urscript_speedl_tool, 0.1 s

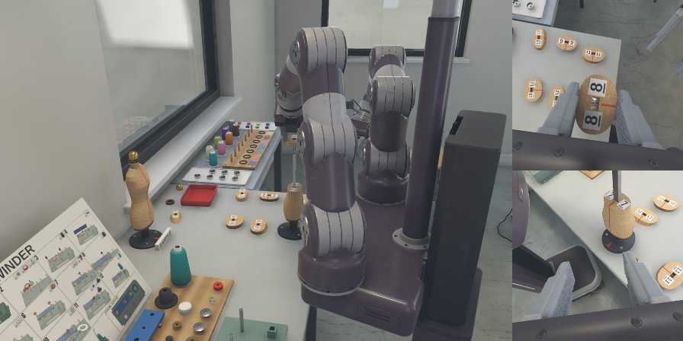R 255 533 1293, -54 65 -54, -70 2 72, 60. L 100 435 1208, 11 82 56, 98 2 -22, 45. Base. Camera 756, -1 41 91, 100 3 0

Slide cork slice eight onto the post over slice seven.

speedl(in_tool([0.000, 0.000, 0.000, 0.00, 0.00, 0.00]), a=5) # right
rq_move(91) # right
speedl(in_tool([-0.019, -0.001, 0.053, 0.00, 0.00, 0.00]), a=5) # left
rq_move(160) # left
set_base([0.000, 0.000, 0.00])
